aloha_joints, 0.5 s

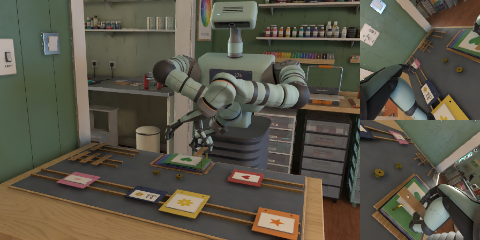R joints 104 17 -100 98 -129 127 -36, 381 -33 845, 0 -4 -100, 2 -100 4, 10, tips 14 23 90, 15 55 91, 5 37 55. L joints 86 31 -55 62 123 -81 -26, 605 1 961, 8 -3 -100, -1 100 -3, 81, tips 13 26 94, 18 -104 95, 3 -105 96. Torso joints 211. Base. Camera 1476 342 1267, -89 -38 -24, -39 92 2
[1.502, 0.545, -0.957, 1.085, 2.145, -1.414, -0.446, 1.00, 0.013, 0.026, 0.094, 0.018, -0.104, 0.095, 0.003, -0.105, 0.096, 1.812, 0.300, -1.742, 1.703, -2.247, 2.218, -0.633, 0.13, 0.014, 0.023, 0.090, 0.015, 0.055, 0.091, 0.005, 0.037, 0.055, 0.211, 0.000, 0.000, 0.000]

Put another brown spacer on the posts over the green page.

[1.497, 0.539, -0.958, 1.079, 2.142, -1.410, -0.452, 1.00, 0.013, 0.026, 0.094, 0.018, -0.104, 0.095, 0.004, -0.105, 0.096, 1.783, 0.244, -1.730, 1.632, -2.279, 2.254, -0.660, 0.00, 0.014, 0.025, 0.089, 0.015, 0.050, 0.089, 0.005, 0.037, 0.055, 0.213, 0.000, 0.000, 0.000]
